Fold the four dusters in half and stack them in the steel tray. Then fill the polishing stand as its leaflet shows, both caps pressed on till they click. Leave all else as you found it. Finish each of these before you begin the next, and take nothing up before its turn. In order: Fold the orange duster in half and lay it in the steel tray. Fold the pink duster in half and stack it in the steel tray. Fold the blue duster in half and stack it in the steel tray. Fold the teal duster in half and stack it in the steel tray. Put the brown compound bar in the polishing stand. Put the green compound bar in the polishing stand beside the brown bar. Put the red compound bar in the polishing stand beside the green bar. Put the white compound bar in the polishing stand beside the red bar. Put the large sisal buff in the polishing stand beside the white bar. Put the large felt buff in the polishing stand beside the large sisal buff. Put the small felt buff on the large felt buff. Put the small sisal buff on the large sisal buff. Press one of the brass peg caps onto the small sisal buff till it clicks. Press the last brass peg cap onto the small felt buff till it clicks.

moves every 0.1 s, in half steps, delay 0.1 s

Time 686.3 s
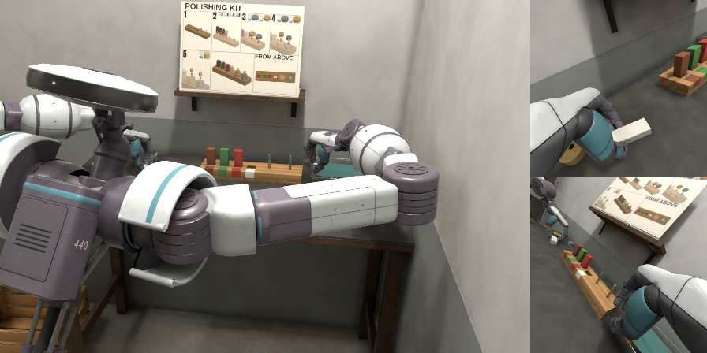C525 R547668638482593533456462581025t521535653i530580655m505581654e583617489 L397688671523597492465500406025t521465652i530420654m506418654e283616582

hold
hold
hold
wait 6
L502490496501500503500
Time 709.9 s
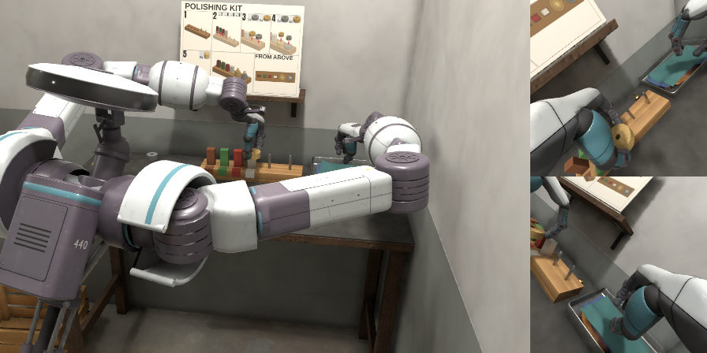C525 R575664652494593537472463588025t521535653i530580655m505581654e580614497 L498661650500600500463499407049t522480653i530410655m506410655e371591613

L552502529
L540504536
L529506544e538514500
L521508547e528510499
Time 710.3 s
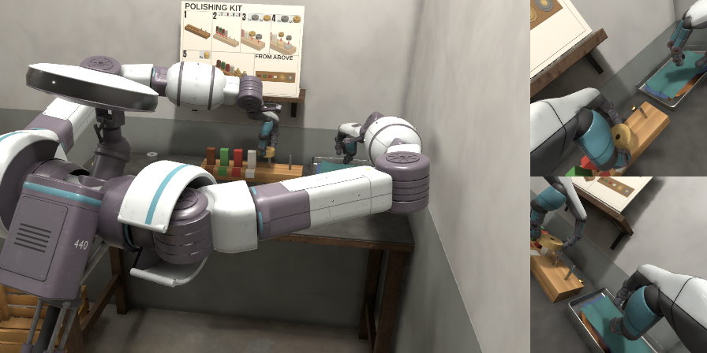C525 R575664651494593537472463588025t521535653i530580655m505581654e580614497 L509662657499600499464499407049t522480653i530410655m506410655e383594613

L512506542
L506504532
L502504517
hold
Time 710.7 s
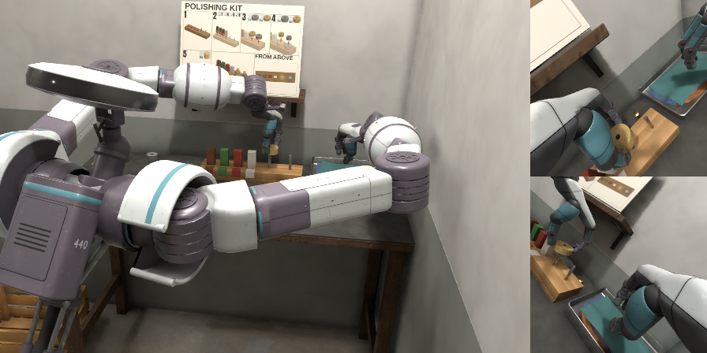C525 R575664651494593537472463588025t521535653i530580655m505581654e580614497 L511663665500600500463499407049t522480653i530410655m506410655e389596613

L500500500
hold
L498500499
L497500496
L497502496
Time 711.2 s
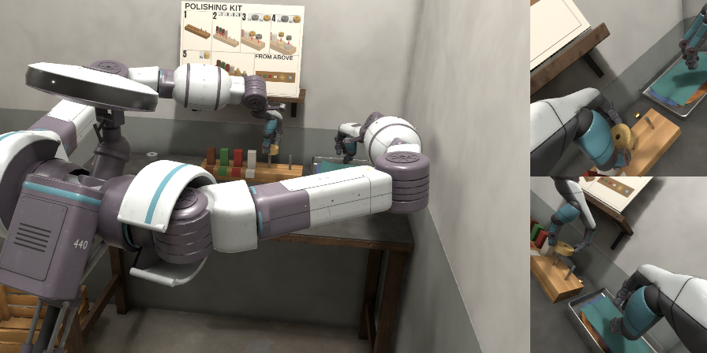C525 R575664651494593537472463588025t521535653i530580655m505581654e580614497 L511663665500600500463500407049t522480653i530410655m506410655e389596613

hold
L498500499
hold
hold
hold
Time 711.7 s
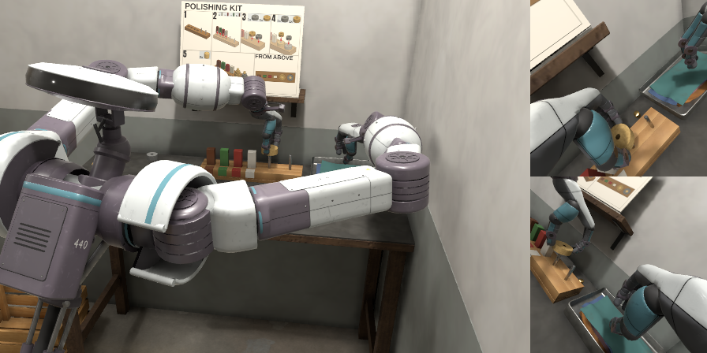C525 R575664651494593537472463588025t521535653i530580655m505581654e580614497 L511663664500600500464500407049t522480653i530410655m506410655e388596613

L500504500
L500508500
L500512500
L500512500
L500512500
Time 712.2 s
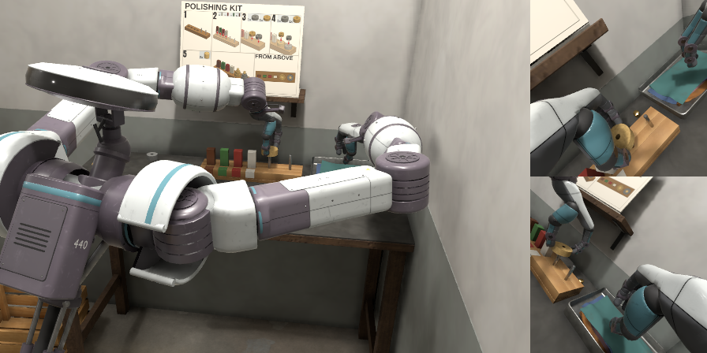C525 R575664651494593537472463588025t521535653i530580655m505581654e580614497 L511665664500600500464500407049t522480653i530410655m506410655e388597613

L500510500
L500510500
L501512498
L501514498
